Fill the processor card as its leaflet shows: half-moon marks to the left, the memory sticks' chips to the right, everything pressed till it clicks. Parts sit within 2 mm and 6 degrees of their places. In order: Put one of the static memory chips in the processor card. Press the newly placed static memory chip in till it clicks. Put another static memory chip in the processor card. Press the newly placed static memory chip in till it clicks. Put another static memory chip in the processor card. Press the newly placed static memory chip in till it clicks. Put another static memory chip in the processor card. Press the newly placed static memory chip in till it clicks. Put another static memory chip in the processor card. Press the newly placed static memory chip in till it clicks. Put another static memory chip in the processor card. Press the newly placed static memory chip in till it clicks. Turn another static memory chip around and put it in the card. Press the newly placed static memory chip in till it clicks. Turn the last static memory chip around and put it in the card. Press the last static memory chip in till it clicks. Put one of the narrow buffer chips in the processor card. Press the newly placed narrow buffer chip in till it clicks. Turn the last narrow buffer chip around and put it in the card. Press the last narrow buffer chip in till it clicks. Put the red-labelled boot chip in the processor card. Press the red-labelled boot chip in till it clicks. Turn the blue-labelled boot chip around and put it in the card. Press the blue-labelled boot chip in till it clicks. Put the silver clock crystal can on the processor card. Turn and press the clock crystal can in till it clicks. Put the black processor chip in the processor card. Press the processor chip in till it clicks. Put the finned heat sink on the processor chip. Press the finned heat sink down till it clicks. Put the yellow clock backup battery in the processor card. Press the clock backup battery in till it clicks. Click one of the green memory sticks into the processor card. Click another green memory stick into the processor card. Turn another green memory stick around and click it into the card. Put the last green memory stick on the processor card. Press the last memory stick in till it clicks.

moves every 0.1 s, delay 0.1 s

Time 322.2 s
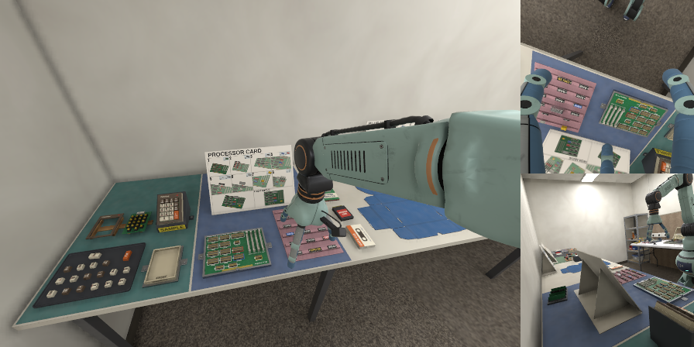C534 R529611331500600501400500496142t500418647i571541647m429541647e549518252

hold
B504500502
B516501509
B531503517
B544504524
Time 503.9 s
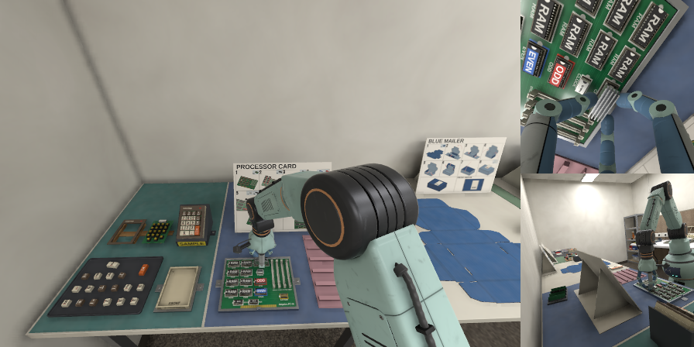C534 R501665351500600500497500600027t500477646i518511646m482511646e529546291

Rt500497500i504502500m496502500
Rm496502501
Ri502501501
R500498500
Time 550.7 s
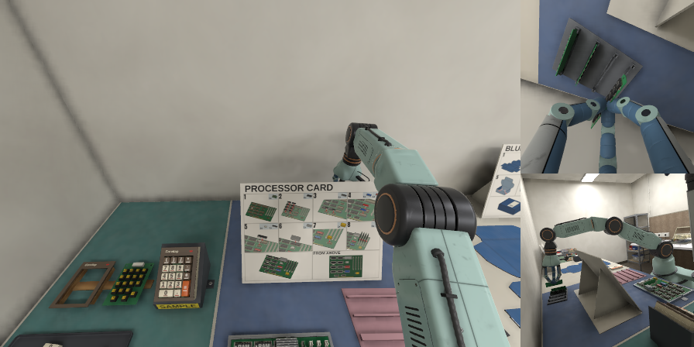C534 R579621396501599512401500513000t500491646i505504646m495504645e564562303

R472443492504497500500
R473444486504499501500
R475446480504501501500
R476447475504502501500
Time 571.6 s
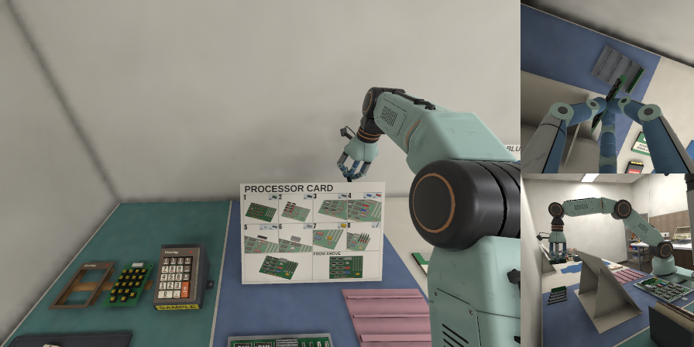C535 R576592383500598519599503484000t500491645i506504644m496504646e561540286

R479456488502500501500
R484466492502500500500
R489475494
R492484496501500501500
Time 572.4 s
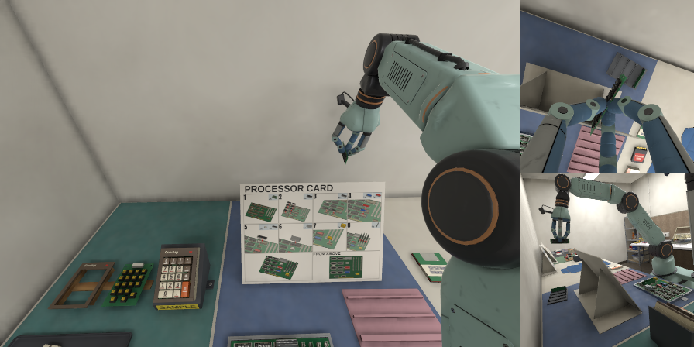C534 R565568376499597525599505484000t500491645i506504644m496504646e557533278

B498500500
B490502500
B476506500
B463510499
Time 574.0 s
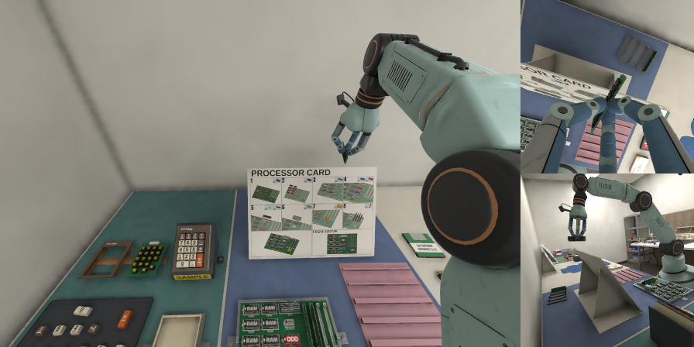C535 R564569376499597525599505484000t500491645i506504644m496504646e557533278

R496504486499487497500
R495508480498480496500
R492511470498471494500
R489515463497462492500
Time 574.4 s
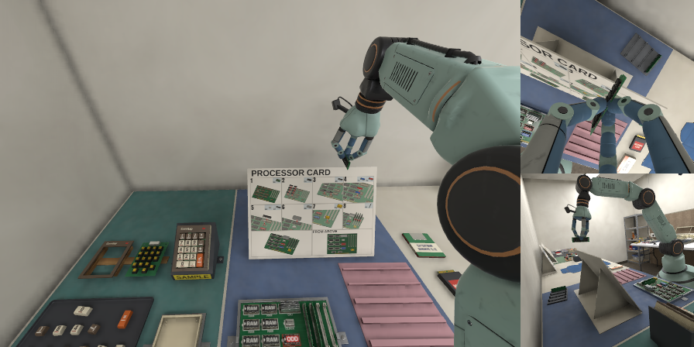C535 R563571371499597523600500503000t500491645i506504644m496504646e556529272

R487520456496455490500
R487524453495450490500
R486527453495448492500
R485530454494448493500
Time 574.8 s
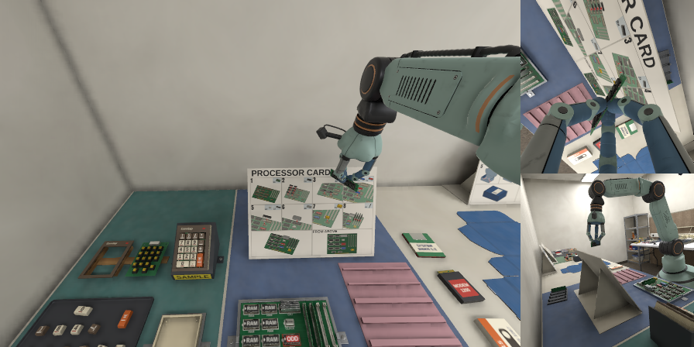C534 R558580352500599517576489564000t500491645i506504644m496504646e553520255

R486533454494446493500
R486534455494446494500
R486535457493447495500
R485537458493447497500
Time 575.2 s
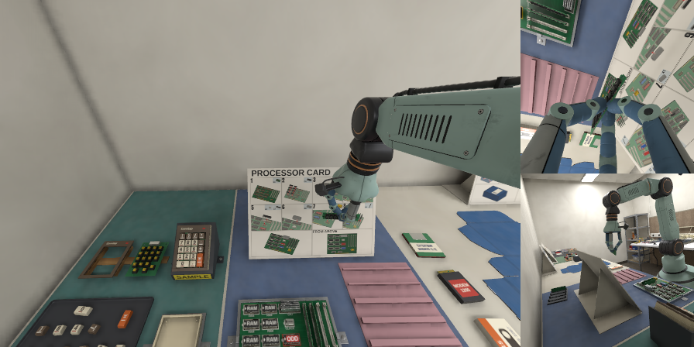C534 R552594332501600509506491599000t500491645i506504644m496504646e552516241

R485538459493447498500
R486538458493447499500
R486540458493447501500
R486542460493448502500
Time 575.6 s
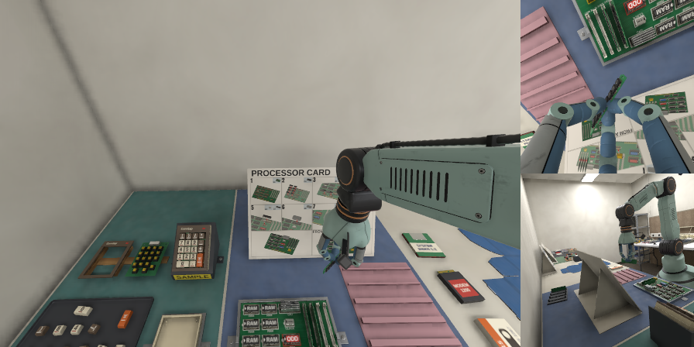C534 R545611313502600500431502573000t500491645i506504644m496504646e553515234

R488543464494453502500
R490539471495463502500
R493534480496475502500
R496527489497485502500
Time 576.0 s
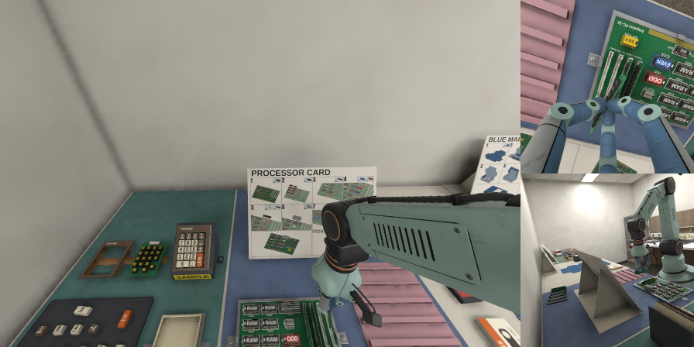C534 R540629297503600492401504512000t500491645i506504644m496504646e554515235

R498517495499493501500
R500509498500498500500
R500504500
hold
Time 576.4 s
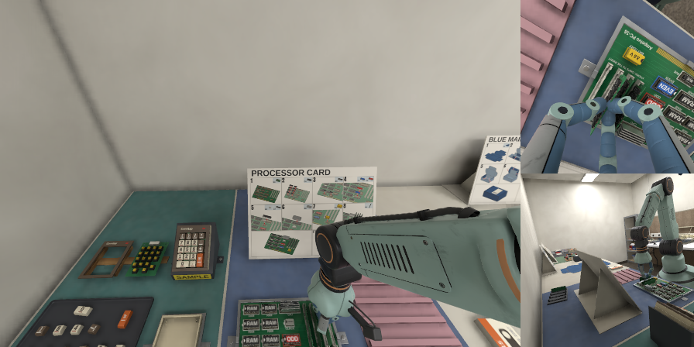C534 R539638294503599490400503497000t500491645i506504644m496504646e553516239

R500500500
hold
hold
R500501500
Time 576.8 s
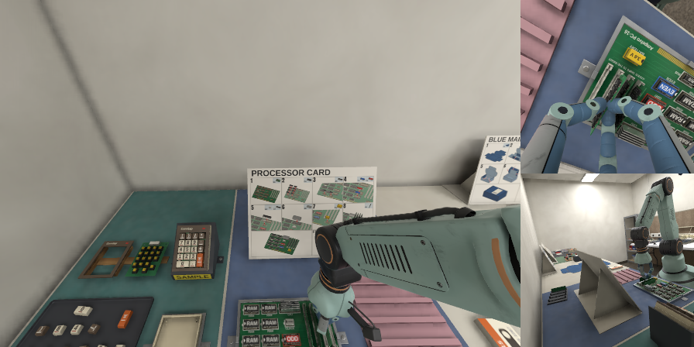C534 R539638294503599490400503497000t500491645i506504644m496504646e553516240

R500502500
R500503500
R500503500
R500504500
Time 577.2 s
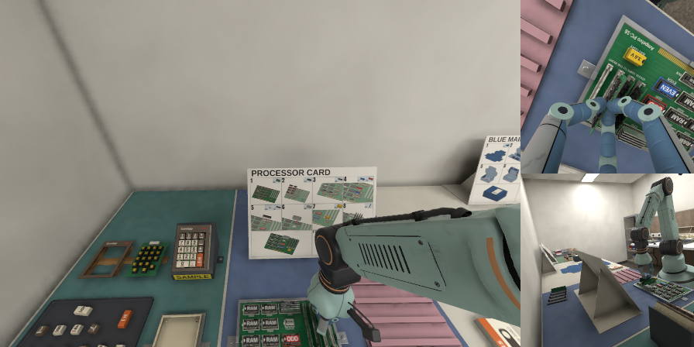C534 R539639294503599490400503497000t500491645i506504644m496504646e552516240

R500505500
R500505500
R500503501
R500502500
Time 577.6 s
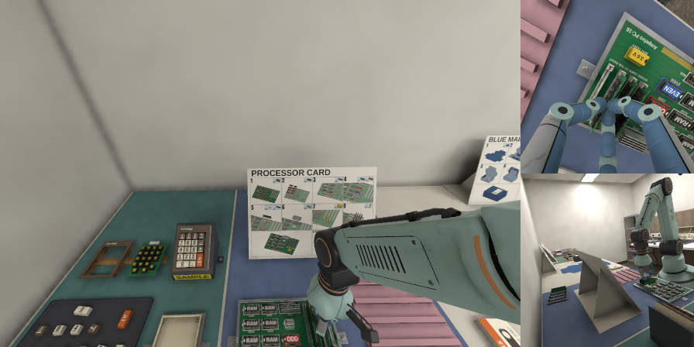C535 R539641294503599490400503497000t500491645i506504644m496504646e552517242

Rt500524485
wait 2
R501504500t500530478i468480467m534479463
R502506500t500531476i466479464m535478460
R502508500t500531476
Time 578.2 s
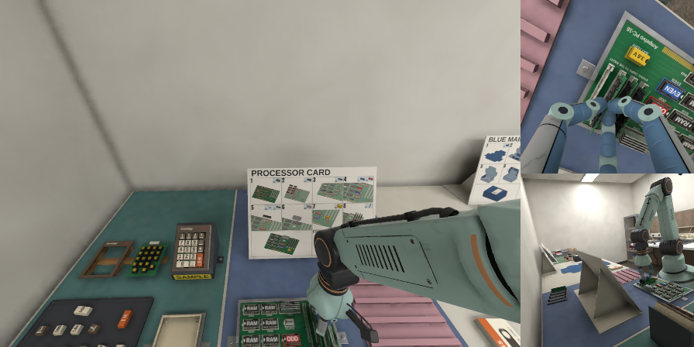C534 R539641295503599490400503498000t500491645i506505644m496504645e552517243

R501509500
R501510500m535477460
R501512500
R501513500
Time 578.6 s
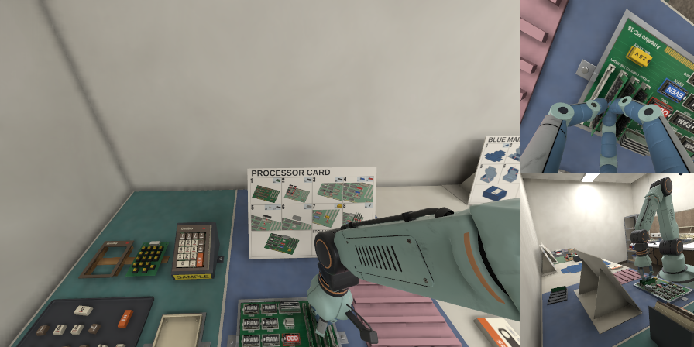C534 R539643295502600491400502498000t500492645i506505644m497505645e552517244

R501512500
Ri466478463
hold
hold
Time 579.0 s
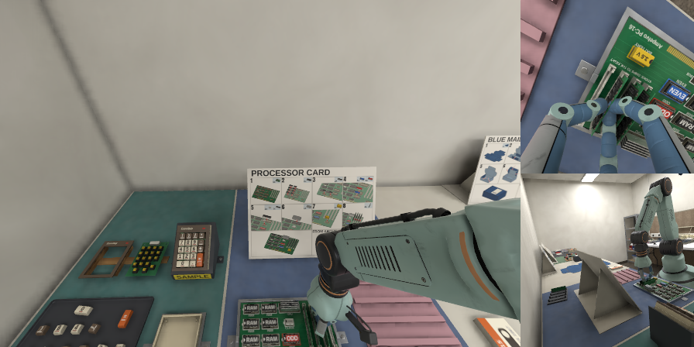C534 R539644295501600491400501498000t500492644i506505644m497505645e552517244

R501506499t500526482i470481471m530479468
R501503499t500518489i478486483m522485481
R501502500t500506496i492495495m508494494
Rt500499500i501500500m499500500
R500503500499499499500t500497500i502501500m498501500
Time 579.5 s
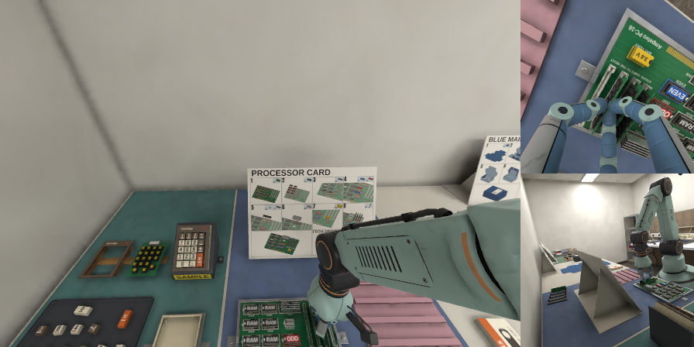C534 R539643295502600491400502498000t500491645i506506645m496505646e552517244

hold
hold
R501502500m498501500
R501497500
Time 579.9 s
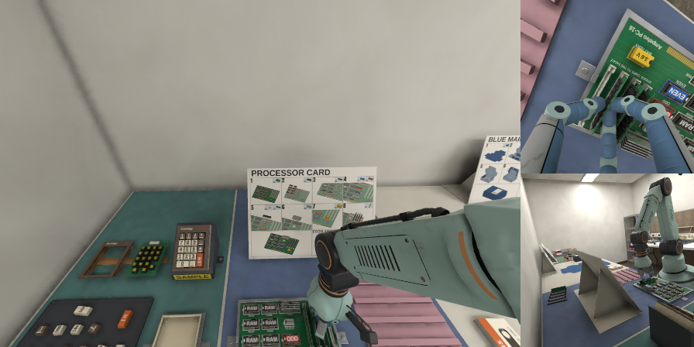C534 R539643295502599490400502498004t500488645i509507645m496506645e552517244

R500491500t500502500
R500489500m499500500
R501490501t500496500i504501500m492503500
R503485505500500500500t500493501i506502501m490503500
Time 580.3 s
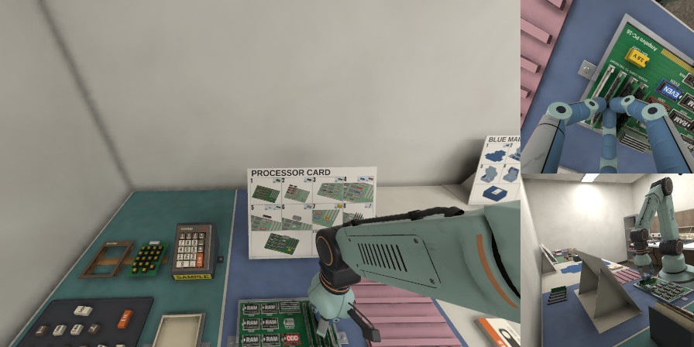C534 R539640295503599490400503497005t500490645i509507645m493507646e552517242

R506478509501500500500t500493502m492502501
R511471516502501500500i504501501
R516465525503502500500t500498501i503501501m498500501
R522462534505502500500
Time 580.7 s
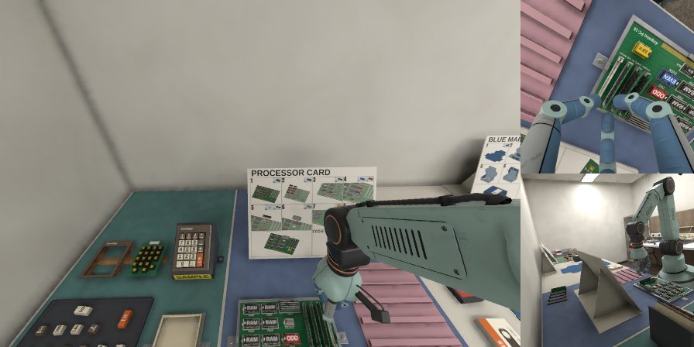C534 R543629300502600492400502499019t500482647i515509646m484510646e553516237

R526461540505502501500t500499500
R528461542505503501500
R528463544506503500500
R529464545507502500500
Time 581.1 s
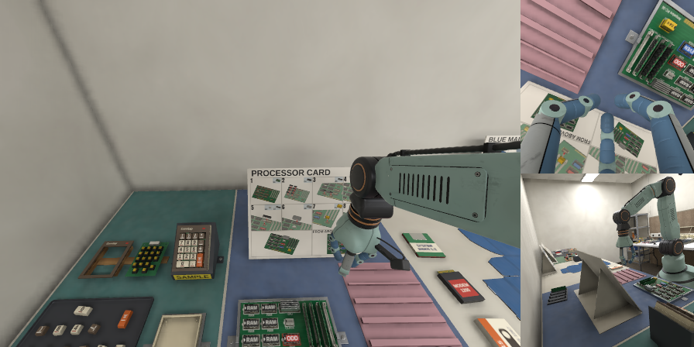C534 R554611318501600500400501503021t500481647i516509646m484509647e552516237

R530464546506502500500
R530465547506503500500
R529467547506503500500
R529468548507503501500
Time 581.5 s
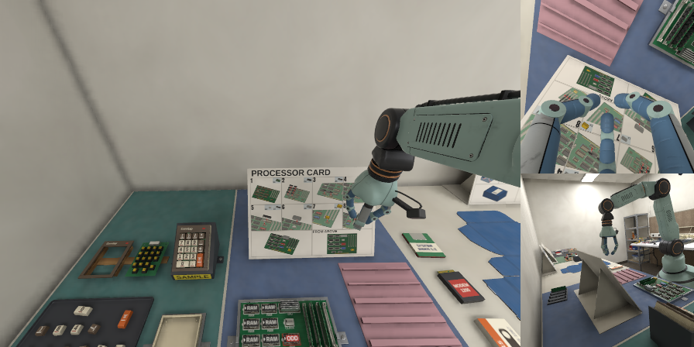C535 R567596337500600508400500506021t500481647i516510646m484509647e553518246

R530469549507503501500
R530472550506503501500
R528475550506503501500
R526478547506502500500
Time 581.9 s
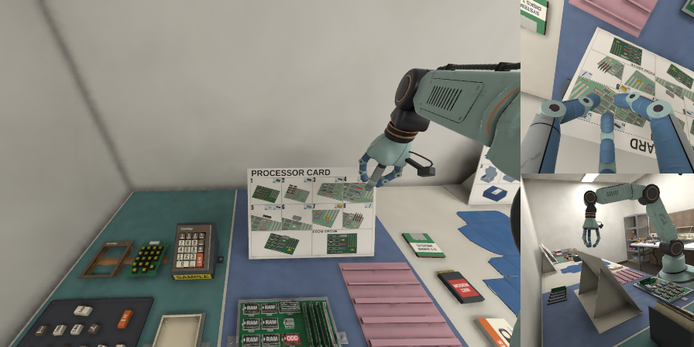C534 R580582359499599517401497511021t500481647i516510646m484509647e558524262

R523482543505502500500
R518487534504502501500
R514491526503502501500
R508495517503501500500
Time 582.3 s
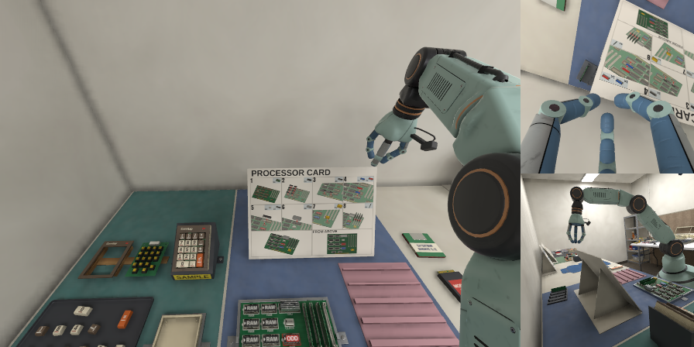C535 R590574376499597523401496513021t500481647i516510646m484509647e566535280

R503498509
R501499504
hold
hold
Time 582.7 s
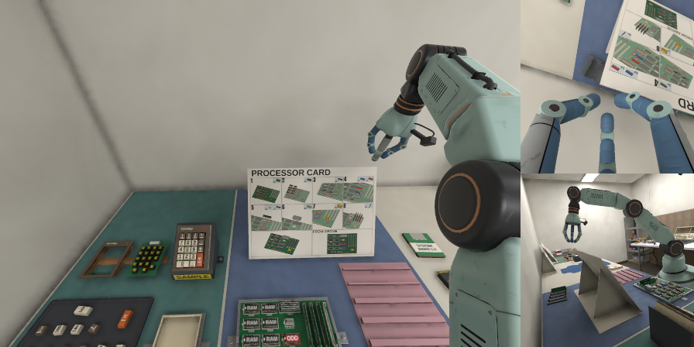C534 R591573379499597525401495514021t500481647i516510646m484509647e569540285

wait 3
R500500501
hold
R500500501
hold
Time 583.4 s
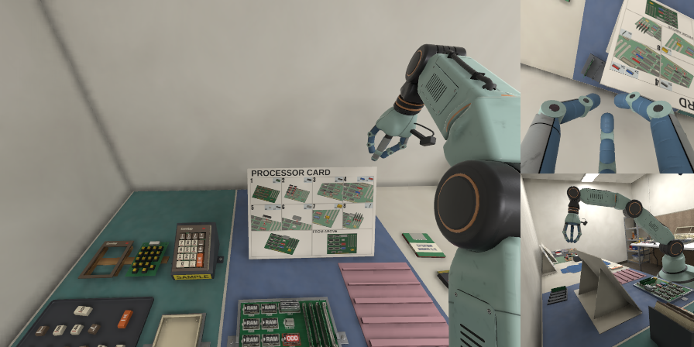C534 R591573380499597525401495514021t500481647i516510646m484509647e569541285

hold
hold
B505499500
B517495499
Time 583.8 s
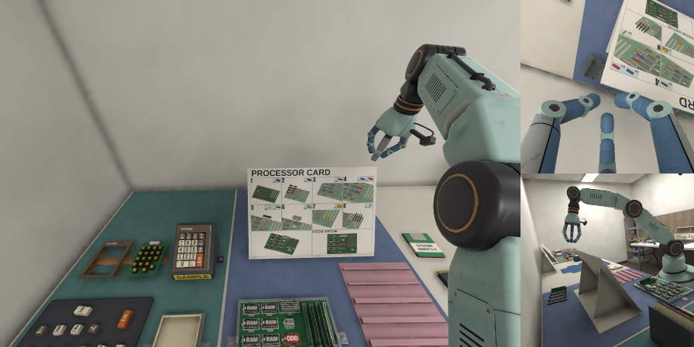C534 R591573380499597525401495514021t500481647i516510646m484509647e569541286

B531491498
B539488498
B538489498
B528492499
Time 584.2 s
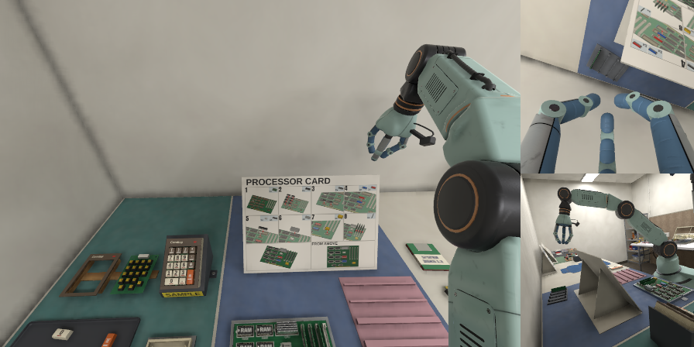C535 R591573380499597525401495514021t500481647i516510646m484509647e568541283

hold
hold
hold
hold
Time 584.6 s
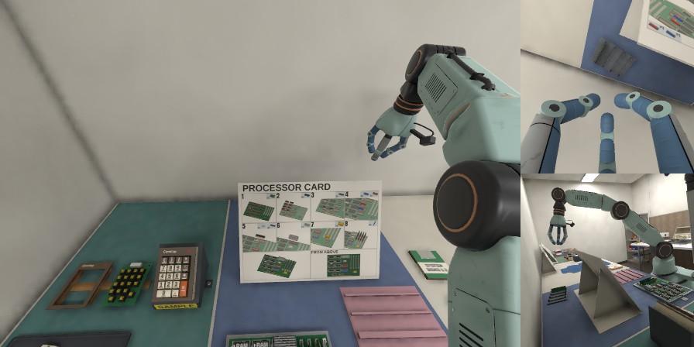C534 R591573380499597525401495514021t500481647i516510646m484509647e569541286

hold
hold
hold
R500503501
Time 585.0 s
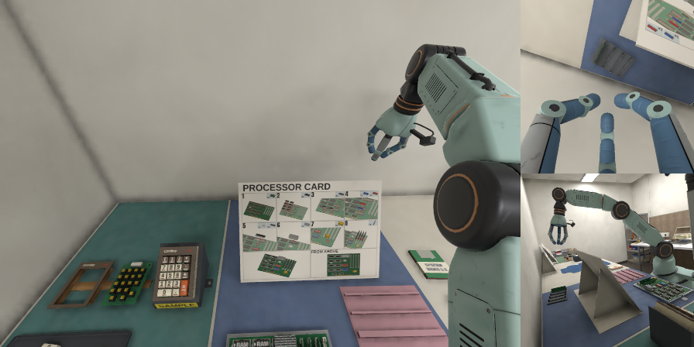C534 R591573380499597525401495514021t500481647i516510646m484509647e569541286

R501508502499500500500
R503515504
R504524506498500500500
R506535509497500499500
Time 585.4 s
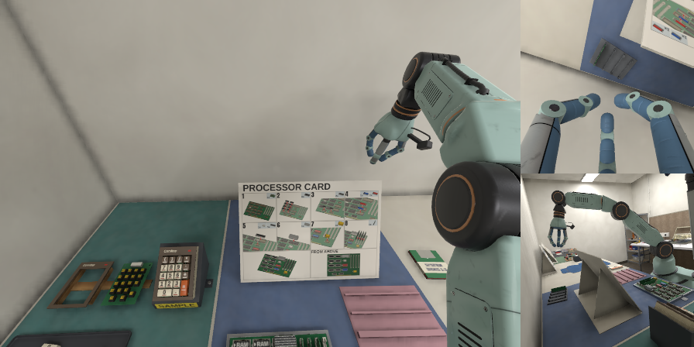C534 R592578381499597524401496514021t500481647i516510646m484509647e569542286

R508545512497500499500
R510552514496500499500
R511557516495500499500
R510560517495500499500
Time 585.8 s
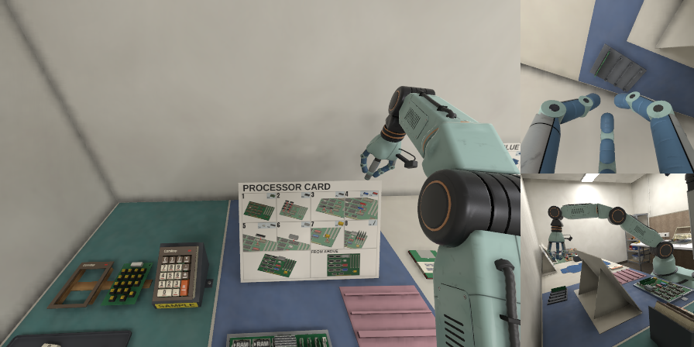C534 R596598386500598518401498514021t500481647i516510646m484509647e571548292

R510561516496500499500
R508556512497501499500
R506548509498501499500
R504539505499500500500
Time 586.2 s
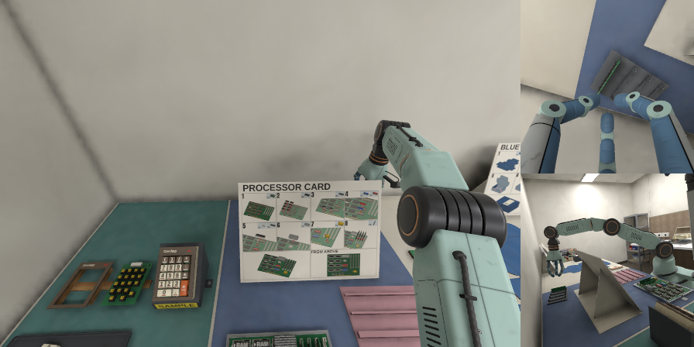C535 R600624392501599511401500515021t500481647i516510646m484509647e574562301

R502530503
R501518501500500500500
R500510500
R500505500
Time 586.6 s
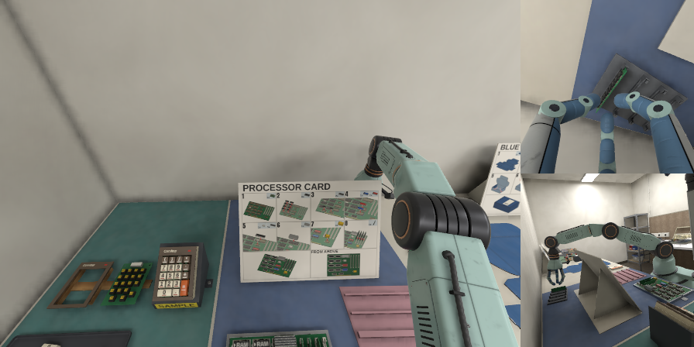C534 R601635394501599511401500515021t500481647i516510646m484509647e575568304

hold
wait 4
R500500499
hold
hold
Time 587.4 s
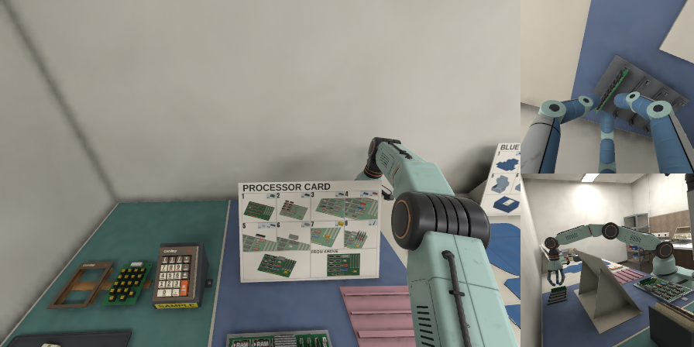C534 R601636393501599511401500515021t500481647i516510646m484509647e575568304

hold
R499505500
R499510499
R499513499500501500500
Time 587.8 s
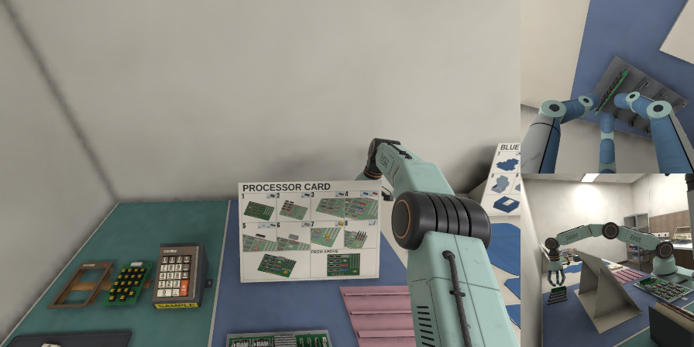C534 R600637393501599511401500515021t500481647i516510646m484509647e575567304

R499512500
R499510500
R499507500
R500503500
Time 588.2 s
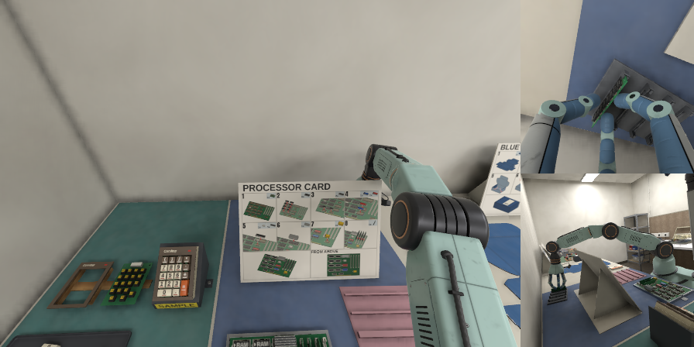C534 R600642393501599511401500515021t500481647i516510646m484509647e574568304

hold
Rt500505500i496498500m504497500
hold
Rt500505500i496497500m505497500
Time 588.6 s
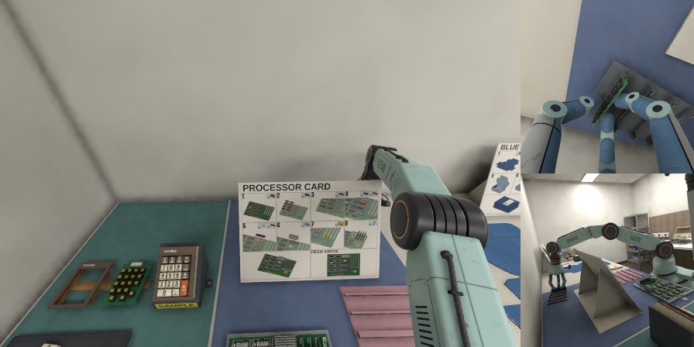C534 R600643393501599511401500515017t500484647i515509647m485508647e574568304

Rt500505500i496497500m505497500
Rt500505500i496497500m501500500
Rt500505500i495497500
Rt500500499i495497499
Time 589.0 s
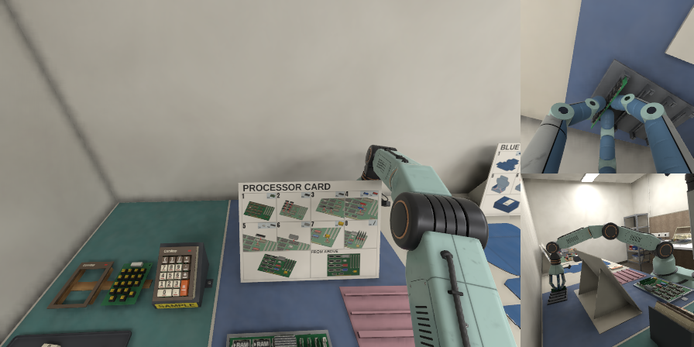C534 R600643393501599511401500515008t500490647i511507647m488507647e574568304

Rt500500499i494496499
Ri494495499
Rt500511495i488491492m512492493
Rt500520489i477485481m524486483
Rt500527482i471481471m529482475
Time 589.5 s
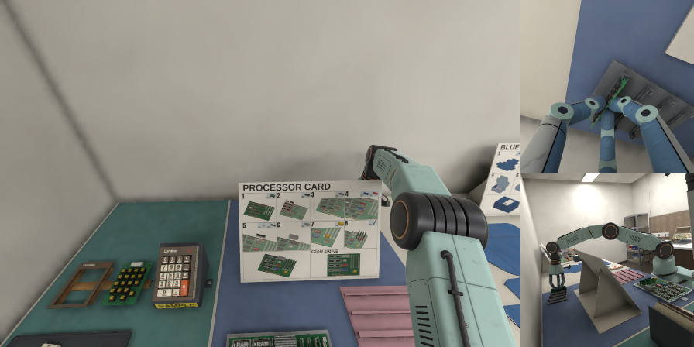C534 R600643393501599511401500515004t500490646i506505647m490506646e574568304

Rt500526483i473482474
R500498500
R500495500
R500492500
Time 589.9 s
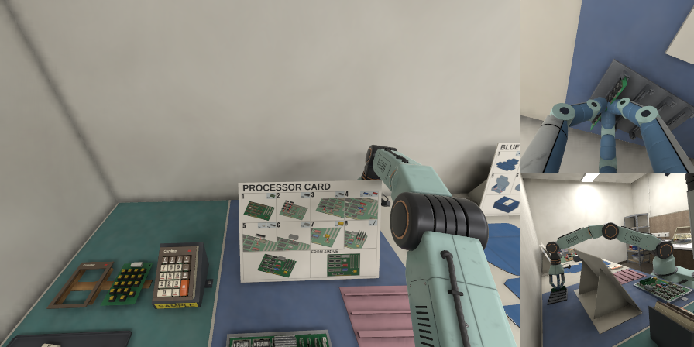C534 R600642393501599511401500515000t500492646i504505646m494505644e574568304

R500491500
R500492500
R500494500
R500496500i475481475
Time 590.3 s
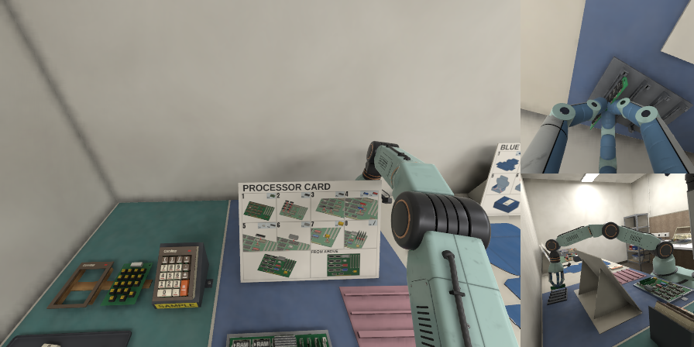C534 R600639393501599511401500515000t500492646i504505646m494505644e574567304

hold
hold
hold
R500497500
R500492500
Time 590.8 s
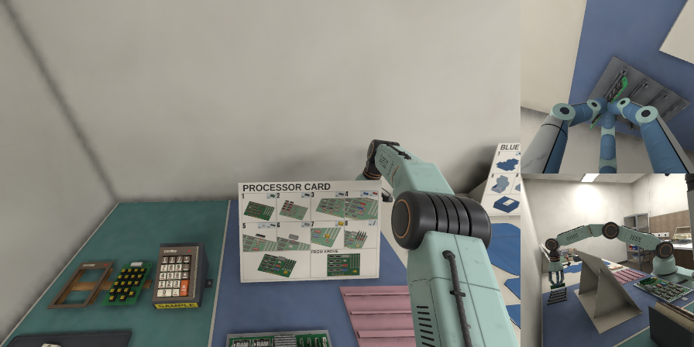C534 R600638393501599511401500515000t500492646i504505646m494505644e574567304

R499484499
R498475499500499500500
R495464498500497500500
R492454497501496500500
